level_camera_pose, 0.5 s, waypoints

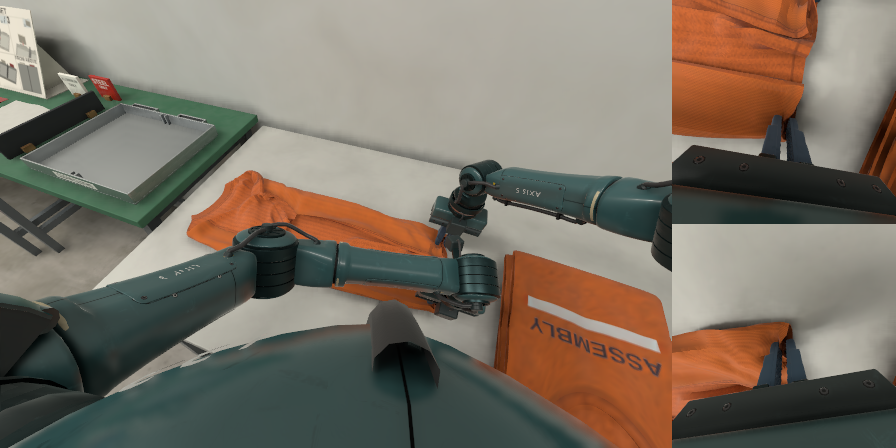R 269 563 418, -6 100 2, 93 6 -36, 9. L 215 561 257, 6 96 29, 94 4 -34, 9. Base. Head 10 50. Camera 1379, 0 77 64, 100 0 0
R567641354494600502593506464009 L554640314506596529594504466009 B500500500 E500500

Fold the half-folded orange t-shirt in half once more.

R566641355495600501593506464003 L553640315506596529594504465004
